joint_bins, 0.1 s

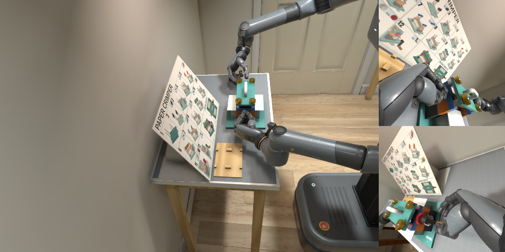R joints 19 57 -27 78 118 -62 14, 528 -265 881, -36 85 -37, 88 18 -44, 26, tips 17 26 123, 25 68 124, 6 69 124, -13 40 66. L joints 3 17 -23 91 100 -34 13, 525 -21 887, -6 -100 0, -98 6 18, 0, tips 15 -42 123, 24 -48 124, 6 -49 123, -13 -42 58. Torso joints 729. Base. Camera 566 772 1609, 17 -70 -69, -99 -10 -14

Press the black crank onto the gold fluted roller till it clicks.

114 121 142 129 142 135 116 70 128 128 128 128 128 128 128 128 128 128 128 128 128 128 128 128 128 128 128 0 128 126 126 128 129 127 128 129 127 128 128 128 128 128 128 128
